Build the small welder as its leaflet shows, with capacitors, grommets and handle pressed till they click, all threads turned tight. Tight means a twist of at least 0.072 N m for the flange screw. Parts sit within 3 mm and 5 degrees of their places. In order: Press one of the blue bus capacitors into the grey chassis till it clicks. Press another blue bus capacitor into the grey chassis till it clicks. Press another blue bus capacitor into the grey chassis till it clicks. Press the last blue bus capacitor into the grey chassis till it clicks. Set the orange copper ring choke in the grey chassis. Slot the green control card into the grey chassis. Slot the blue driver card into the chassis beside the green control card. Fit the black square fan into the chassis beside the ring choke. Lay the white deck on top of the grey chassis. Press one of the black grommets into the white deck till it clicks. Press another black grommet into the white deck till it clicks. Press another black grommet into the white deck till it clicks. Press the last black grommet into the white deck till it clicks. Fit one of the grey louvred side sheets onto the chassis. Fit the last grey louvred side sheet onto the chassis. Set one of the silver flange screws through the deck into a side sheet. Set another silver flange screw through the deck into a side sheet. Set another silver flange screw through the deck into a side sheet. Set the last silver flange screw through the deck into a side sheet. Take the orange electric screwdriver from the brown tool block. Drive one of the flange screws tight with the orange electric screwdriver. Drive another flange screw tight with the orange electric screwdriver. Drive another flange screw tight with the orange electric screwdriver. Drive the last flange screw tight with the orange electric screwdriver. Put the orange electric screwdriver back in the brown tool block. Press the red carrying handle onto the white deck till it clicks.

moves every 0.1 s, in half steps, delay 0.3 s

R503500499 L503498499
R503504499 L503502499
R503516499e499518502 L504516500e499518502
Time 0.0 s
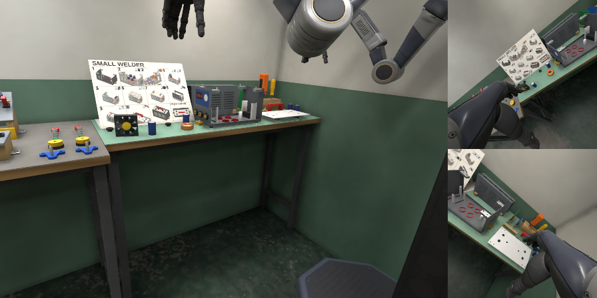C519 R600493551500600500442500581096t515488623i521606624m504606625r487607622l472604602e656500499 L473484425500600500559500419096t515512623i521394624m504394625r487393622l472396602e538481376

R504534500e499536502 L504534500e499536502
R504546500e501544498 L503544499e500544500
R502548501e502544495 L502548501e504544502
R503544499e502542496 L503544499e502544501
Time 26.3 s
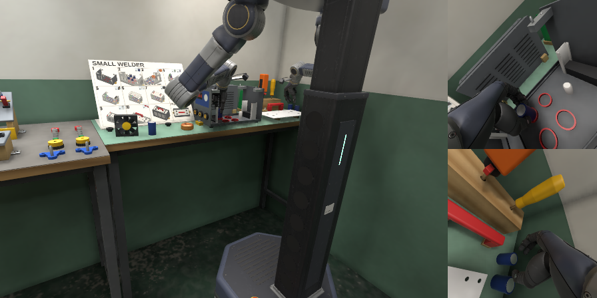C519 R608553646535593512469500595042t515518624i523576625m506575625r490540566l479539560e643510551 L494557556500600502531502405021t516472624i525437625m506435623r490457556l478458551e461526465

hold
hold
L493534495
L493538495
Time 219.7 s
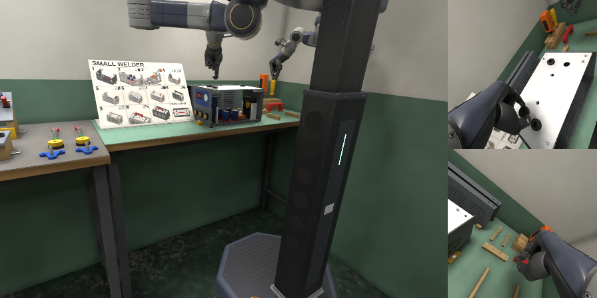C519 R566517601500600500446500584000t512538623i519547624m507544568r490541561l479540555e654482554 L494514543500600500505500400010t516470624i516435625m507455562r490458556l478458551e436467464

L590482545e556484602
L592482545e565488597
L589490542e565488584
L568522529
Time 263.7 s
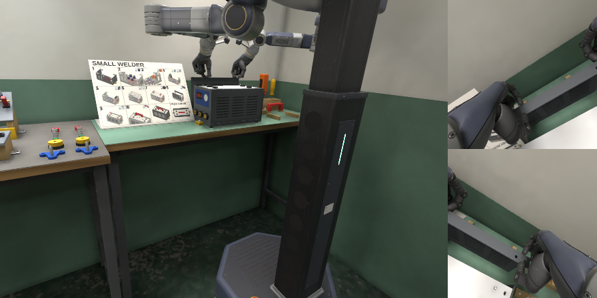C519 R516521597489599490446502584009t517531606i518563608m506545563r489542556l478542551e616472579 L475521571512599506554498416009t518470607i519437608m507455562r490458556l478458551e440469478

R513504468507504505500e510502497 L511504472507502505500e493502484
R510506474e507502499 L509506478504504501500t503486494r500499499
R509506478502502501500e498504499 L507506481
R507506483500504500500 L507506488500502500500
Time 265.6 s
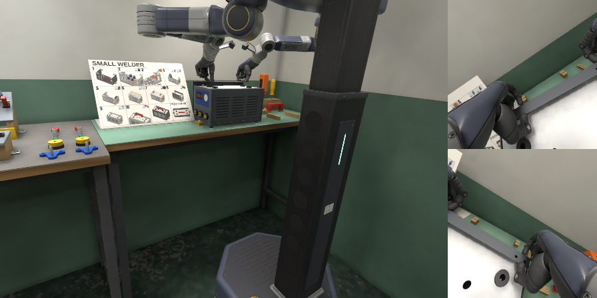C519 R521525585485599498449494586008t517531606i518563608m506545563r489542556l478542551e621474578 L479525561509599512550506414009t518470607i519437608m507455562r490457556l478458551e437472470

R504500500498498499500 L508500497498498499500
R504500500 L509498495498498499500
R504498500500496500500 L509498495498496499500
R504500500500496500500 L509500493498496499500
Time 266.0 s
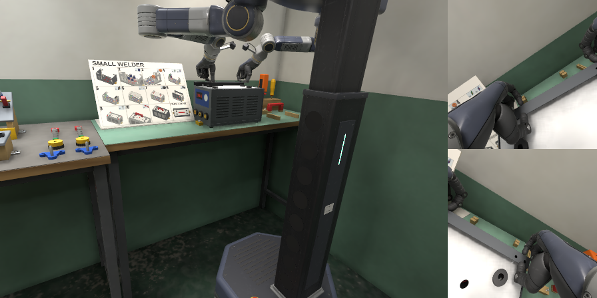C519 R522526586486599497449495586008t517531606i518563608m506545563r489542556l478542551e622475577 L480526561509599512551506414009t518470607i519437608m507455562r490457556l478458551e438473472

R504500500498496499500 L510500491499496497500
R503500497 L509500493499496497500
R503500497498498499500 L507500494498496499500
R501502496 L507502494
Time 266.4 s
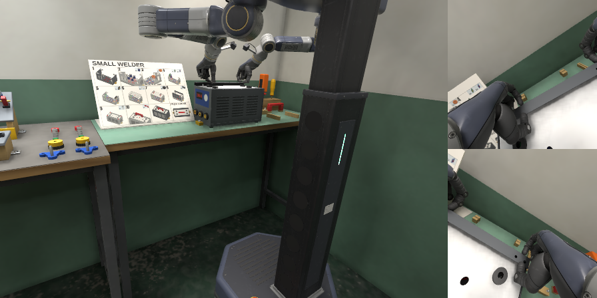C519 R522526586487599496446496584009t518530607i518563608m506545563r489542556l478542551e622475577 L481526560510599510553504415009t518470607i519437608m507455562r490457556l478458551e438473472

R501502496498500499500 L504504495
R502504494 L504504495
R502504494501500503500 L503502497
R501502496503500503500 L503502497504500501500
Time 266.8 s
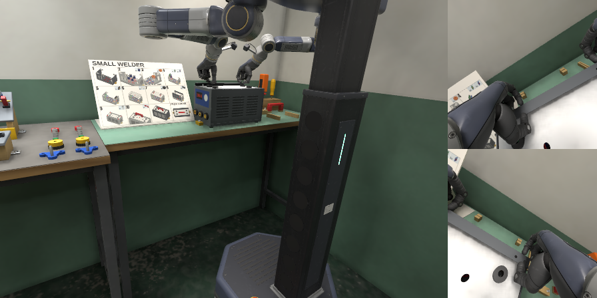C519 R522527586488599495445498583009t518530607i518563608m506545563r489542556l478542551e622475577 L481527559510599510555503416009t518470607i519437608m507455562r490457556l478458551e438473473

R501500496505500504500 L503500497507500503500
R501498496507500505500 L503498497509500506500
R501498496509500506500 L503496497509500506500e499498497
R501500496509500506500 L503498497507500505500
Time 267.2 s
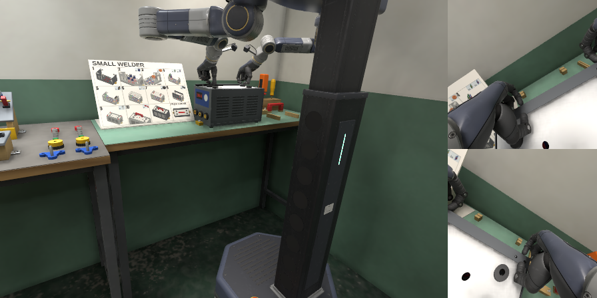C519 R522528585486599496445495583009t518530607i518563608m506545563r489542556l478542551e623476577 L481528559509599512555505416009t518470607i519437608m507455562r490457556l478458551e438474472

R500500496507500505500t502512495i503485490r500501500 L501500498507500505500
R500502496 L501502498t504486494i501515490
R501502498499500502500 L501502498500500500500
R501504498496500499500 L501502498497498497500
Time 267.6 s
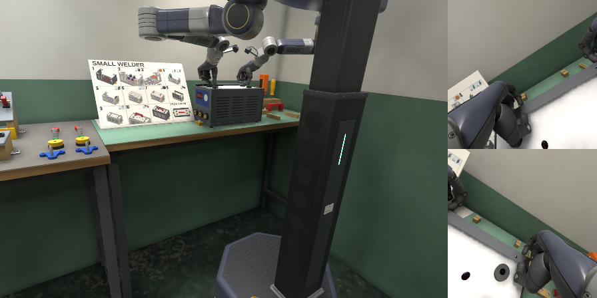C519 R522528585483598502445489583008t517531606i518563609m506545563r489542556l478542551e624478576 L482528558505598517554512417009t518470606i519437609m507455562r490457556l478458551e438475471

R501502498495502496500 L501500498495498496500
R501502498495502496500t502510497i503486491 L501500498
R501502498496500499500t502506498i502489493m500500501l501500501 L501502498496500499500
Rt501503500i501492495m500500502r500499502l501500502
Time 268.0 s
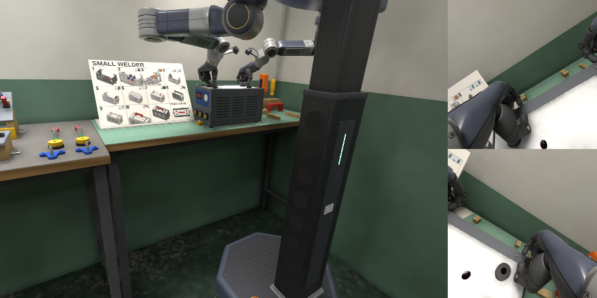C519 R522529585483599500445490583008t517531606i518563609m506545563r490543556l478542551e624478576 L482529559507599516554510417009t517470607i517437608m507455562r490457556l478458551e438475471

Rt501501500i501495497m500500503r500499503l501499503
Ri501495497m500499504r500498504l501499503
hold
Rm500499503r500499502l500499502
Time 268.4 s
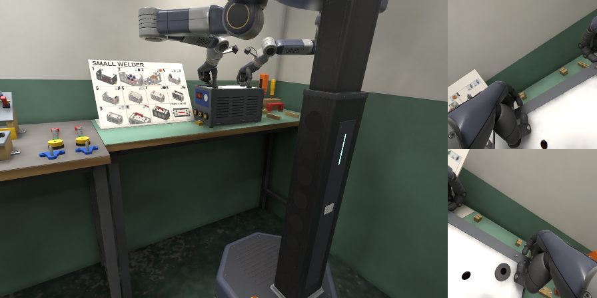C519 R522529585485599498445493583009t517530606i518563608m506544565r490542558l478541552e623477576 L482529559508599513554507416009t517470607i518437608m507455562r490457556l478458551e438475472

Rm500500502r500500502
Rm500500502
Rl501500501
hold
R501498498 L501498498500500500500
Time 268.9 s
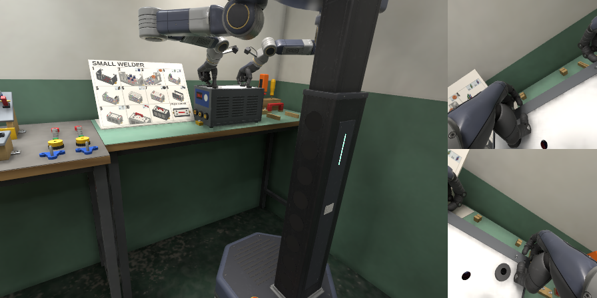C519 R522529585485599498445493583008t517530606i518563608m506543570r490541562l479540556e623478576 L482529559507599513554507416009t517470607i518437608m507455562r490457556l478458551e438475472

hold
hold
hold
L501496498500500500500
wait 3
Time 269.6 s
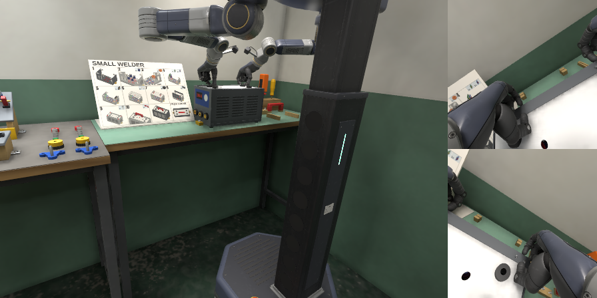C519 R522529585485599498445493583008t517530607i518563608m506543570r490541562l479540556e623477576 L482529559507599513553507416009t518470607i518437608m507455562r490457556l478458551e438474472

Ri501497498 L501500498t503490496i502510494
Rt500501500i500499499 Lt501497499i501503498
Rt500499500i500501500 Lt500501500i500499500
Rt500497500i500503500 Lt500503500i500498500
Rt500496500i500504500 Lt499504500i499496500
Rt499495501i499504500 Lt499505500i499495500
Rt499497500i499503500
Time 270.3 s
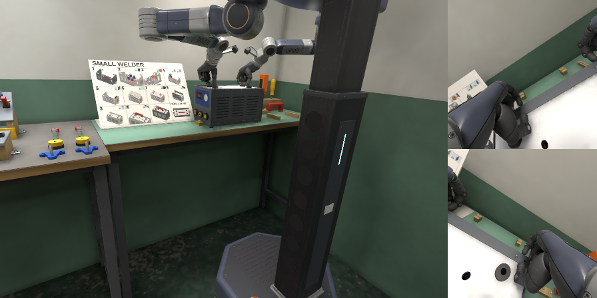C519 R522529585485599498445493583010t517529607i518564608m506543570r490541562l479540556e623478576 L481529559507599513553507416010t518471607i518436608m507455562r490457556l478458551e438475472

Rt500497500 Lt500503501
Rt500498500 Lt500502501
Rt500498500 Lt500502501
hold
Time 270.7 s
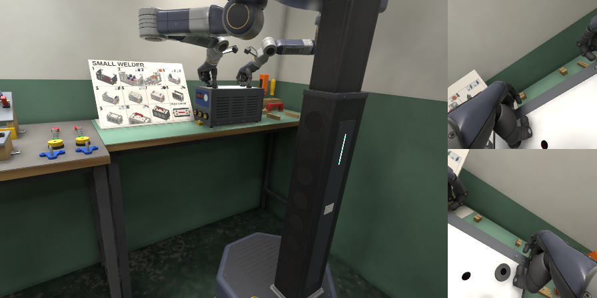C519 R522529585484599498445493583017t517524606i517568608m506543570r490541562l479540556e623477576 L482529559508599513553507416018t517476607i517431608m507455562r490457556l478458551e438475472

L501500496
hold
R501494498 L501496498
R501478498 L501480498502498501500
R503462499501498498500t501504500i501496499m500500505r500499504l500499504 L495466491t501500500m500501502r500501501l500501501
R514462512501490496500t501505500 L470466468497498501500t500498499m500501506r500501502l500500503
R526480526502482494500 L441472444495498502500m500502507r500502506l500501504e480474425
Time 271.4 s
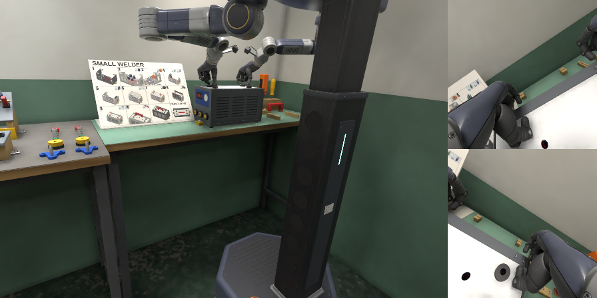C519 R522526585485599498445493583018t517523606i517568608m506543570r490541562l479540556e623477577 L481526558507599513554507416019t517477607i517431608m507455562r490457556l478458551e438474472

R539522537504474491500t500503500 L430478433495500502500m500501507r500501504l501502506e484472405
R546560546504466489500t499500500 L428480432494500504500m500500506e488476400
R551576551504464489500t500501499i501496499m500500499r500500499l500500499 L430482433494500504500i500500499r500500502l500501502e499482407
R549578550504466489500t500501500i500499500m500500499r501500500 L430482433494500504500r500500502l500500502e507482408
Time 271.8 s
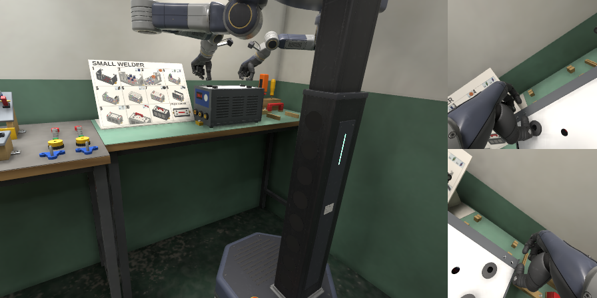C519 R528525591490599498434495575011t518528606i518565608m506543575r490540566l479539560e630473574 L471521548506599511555506416016t517475606i517431608m507457570r490459561l478459555e434469457

R540586540504472491500t500504498i500496498r500500499 L430482433492500503500m500500501e511482408
R528590526502480494500t500501501i499502501r500500501l501500500 L428482432492498503500r500500502e517484414
R514584512503490497500m500500501 L428480432494498504500r500500502e523484416
R506572502t500499501 L430484433495500502500r500500502l501501501e527490422
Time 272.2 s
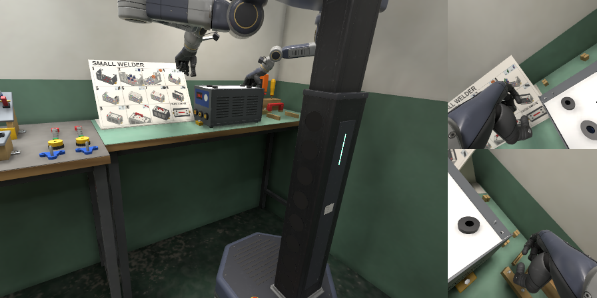C519 R538543602498600499418499557008t517530606i518563607m506543574r490540566l478539559e636478570 L455518534503600506555503416016t517475606i517431607m507457573r490459563l478460559e435465436

R501548496 L441492442495500502500r500500502
R501526496500500500500 L455500456497500503500
R501510498 L477510478497500501500
L494516493
